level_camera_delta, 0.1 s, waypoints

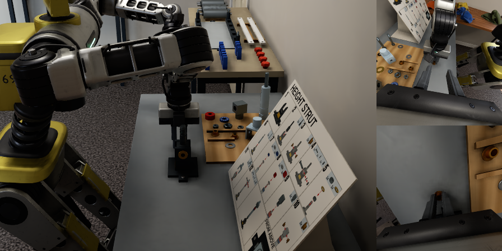R -27 651 1136, 0 100 0, 100 0 2, 15. L -46 481 1281, 2 57 -82, -100 0 -2, 37. Base. Camera 669, 0 46 89, 100 0 0

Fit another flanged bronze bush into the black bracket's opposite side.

R499494500501500500486 L500500500501500500500 B499500500
